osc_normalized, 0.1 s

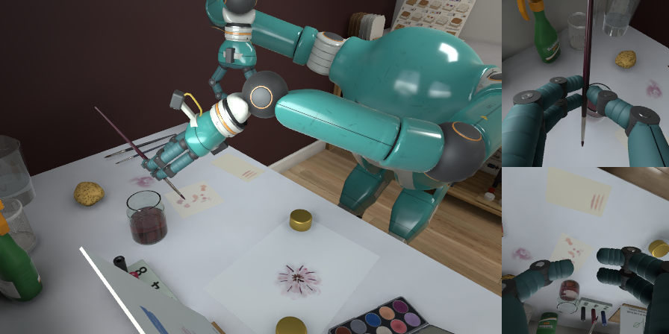R 464 -223 211, 12 5 -99, -42 91 0, 22, tips 0 -20 130, 12 19 130, -12 19 131. L 737 -118 204, 58 -58 -58, -70 -71 1, 1, tips 0 10 145, 12 -9 147, -12 -9 146. Base. Camera 966 380 536, -57 -62 -54, -74 67 1

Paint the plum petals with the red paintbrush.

[0.000, 0.000, 0.000, 0.000, 0.000, 0.000, 0.64, 0.000, 0.000, 0.000, 0.000, 0.000, 0.000, 0.000, 0.000, 0.000, 0.031, -0.099, 0.017, -0.071, -0.076, -0.027, 1.00, 0.000, 0.000, 0.000, 0.000, 0.000, 0.000, 0.000, 0.000, 0.000, 0.000, 0.000, 0.000]
